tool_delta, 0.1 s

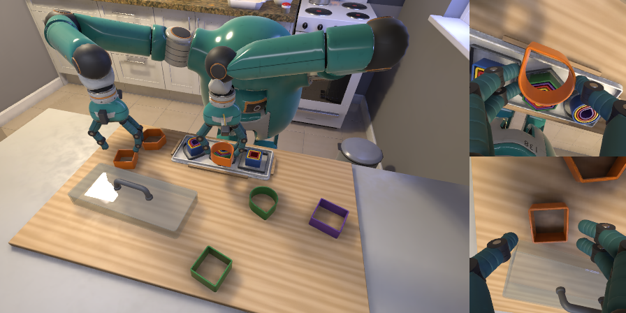R -297 480 549, 0 100 0, 100 0 5, 68, tips 0 -43 145, 12 42 147, -12 42 147. L -17 467 527, 0 100 0, -100 0 -8, 58, tips 0 38 146, 12 -38 147, -12 -37 147. Base. Camera 1424, 3 68 73, 100 -4 0

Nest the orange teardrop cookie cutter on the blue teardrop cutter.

R500500500500500500501t500500500i500501500m500500500 L465530500500500534496t500497500i500502500m500502500 B500500500
